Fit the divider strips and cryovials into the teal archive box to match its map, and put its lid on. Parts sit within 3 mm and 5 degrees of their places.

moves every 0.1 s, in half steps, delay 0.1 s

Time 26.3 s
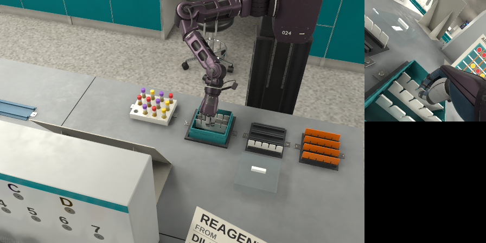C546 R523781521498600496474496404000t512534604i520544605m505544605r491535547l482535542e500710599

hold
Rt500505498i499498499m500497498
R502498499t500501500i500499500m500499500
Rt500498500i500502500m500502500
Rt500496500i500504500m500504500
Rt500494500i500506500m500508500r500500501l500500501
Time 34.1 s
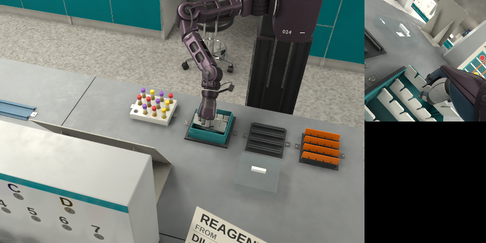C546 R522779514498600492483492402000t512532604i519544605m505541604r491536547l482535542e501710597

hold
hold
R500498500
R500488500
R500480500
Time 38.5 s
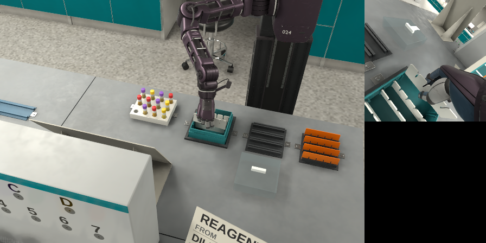C546 R522775514504599513492514401000t512532604i520545605m506541605r491536547l482535542e503706592

R502512501
R502512501
R502512501
R504512501
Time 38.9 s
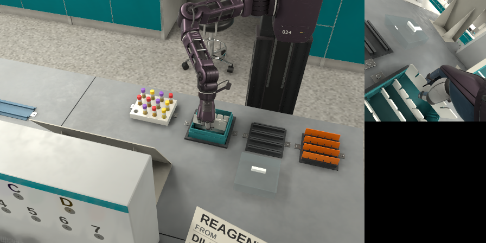C546 R522777514503599514493514401000t512532604i520545605m506541605r491536547l482535542e503707591

R502514501498500494500
R501516502497500488500
R499512502495500489500
hold
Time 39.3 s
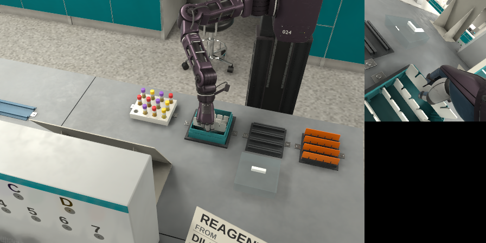C546 R522780513508599512494512401000t512532604i520545605m506540604r491536547l482535542e503708591

hold
hold
R501496502
R501488502
R500482500
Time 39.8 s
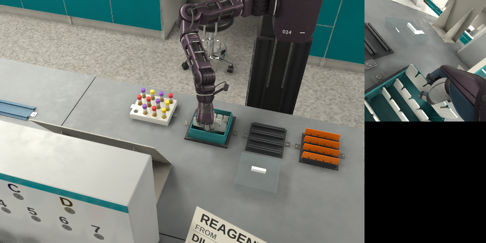C546 R522780514509599511494511401000t512532604i520545605m506541605r491536547l482535542e503709592

R502480501
R504482501
R504484501
hold
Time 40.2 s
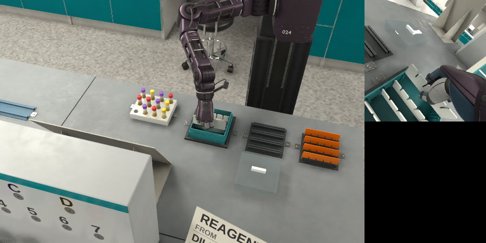C546 R522777514509599511494512401000t512532604i520545605m506541605r491536547l482535542e503708593

hold
hold
R502496501502500508500
R501496502504498513500
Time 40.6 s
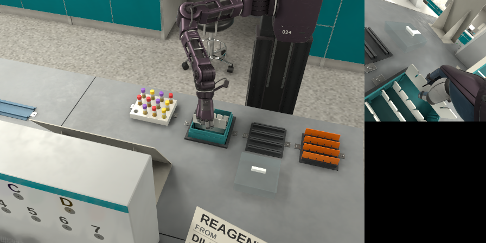C546 R522775513509599511494512401000t512532604i520545605m506541605r491536547l482535542e503707593

R502500499503498512500
R501506502
R502510501501500502500
R502512501
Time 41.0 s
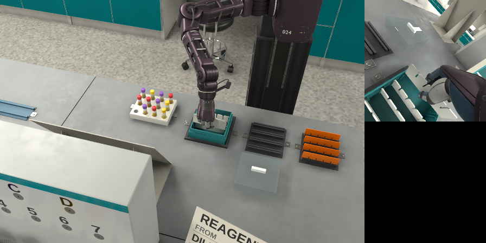C546 R521776514503599513494514401000t512532604i520545605m506541605r491536547l482535542e503707592

R504512501t499514495m499495497
R504512501499500498500
R502514501498500492500
R501516502497500488500
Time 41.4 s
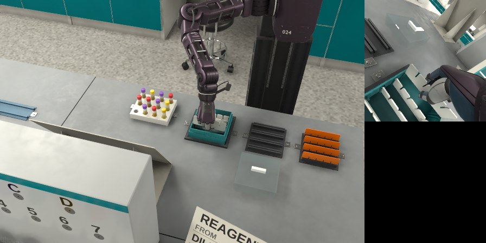C546 R522779513503599513494513401000t512533604i520545605m505541605r491536547l482535542e503708591

R499512502497500490500
hold
hold
hold
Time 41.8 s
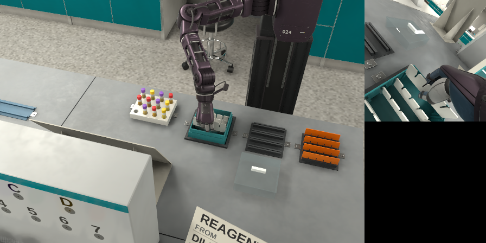C546 R522780513508599511495511401000t512532604i520545605m505541604r491536547l482535542e503709592

R501498502
R501490502
R500482500
R502480501
R502480501
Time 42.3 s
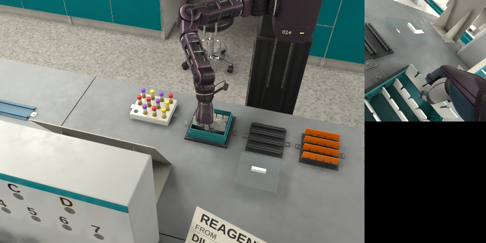C546 R521778513508599512495512401000t512533604i520545605m505541604r491536547l482535542e503709593

R502484501
hold
hold
hold
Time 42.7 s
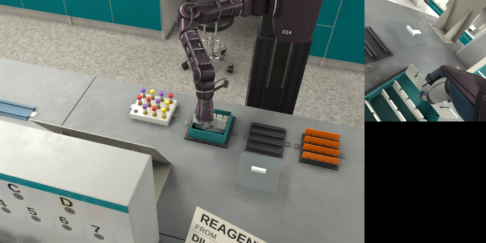C546 R521775514508599512495512401000t512533604i520545605m505541604r491536547l482535542e503708593

R502502501501500504500
R502504499504500507500
R502508499
R502510501
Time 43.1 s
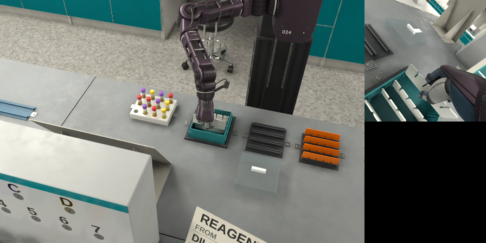C546 R521776513506599514495514401000t512533604i520545605m505541604r491536547l482535542e503708592

R504512501e503498495
R504510501499500498500
R502510501493500496500
R501510504487500491500
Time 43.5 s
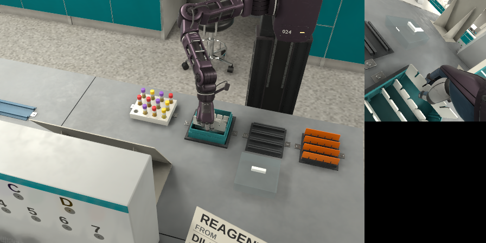C546 R522778513506599514495514401000t512533604i520545605m505541604r491536547l482535542e504707591

R499506504488500493500
hold
hold
hold
